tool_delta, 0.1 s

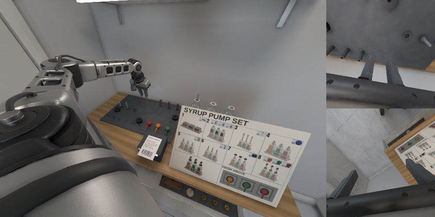R 434 115 -48, 0 100 0, -71 0 70, 110. L -126 386 611, 10 97 23, -91 0 40, 26. Base. Head 44 40. Camera 548, 0 64 77, 100 0 0

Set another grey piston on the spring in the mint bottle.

R500500500 L511550518500498500500 B500500500 E499500
